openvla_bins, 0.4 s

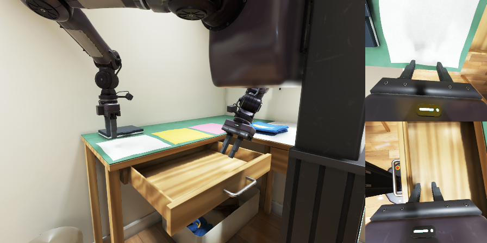R 168 117 629, -44 89 -7, -62 -25 75, 28. L -288 47 676, 0 99 17, 64 13 -76, 56. Base. Camera 1031, 0 -99 -17

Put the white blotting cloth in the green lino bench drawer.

83 105 161 135 131 107 65 128 132 129 128 128 128 129 128 128 128
